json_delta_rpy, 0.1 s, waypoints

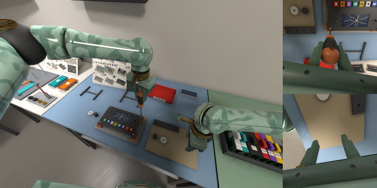R 317 -185 96, -1 0 -100, 97 -25 -1, 52. L 454 41 219, 0 -1 -100, 47 88 -1, 31. Base. Camera 141 8 569, 69 7 -72, 10 -100 0

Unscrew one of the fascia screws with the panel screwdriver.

{"right": {"position": {"x": -0.2, "y": 0.3, "z": -0.3}, "rotation": {"roll": 0.5, "pitch": -0.5, "yaw": 0.2}}, "left": {"position": {"x": -0.4, "y": -0.4, "z": 0.3}, "rotation": {"roll": 0.0, "pitch": -0.2, "yaw": -41.0}, "grip": 0.00}, "base": {"forward": 0.3, "left": -0.3, "turn_left": 0.1}}
